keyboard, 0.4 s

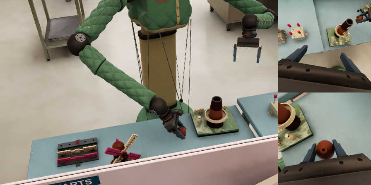R 127 1184 1161, 57 81 -11, -19 0 -98, 52. L 505 979 1482, -14 82 -55, -97 0 25, 110. Base. Camera 1269, -5 61 79, 100 8 0

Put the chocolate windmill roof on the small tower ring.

R> d33 r45 w18 e14 x3 L> d1 f1
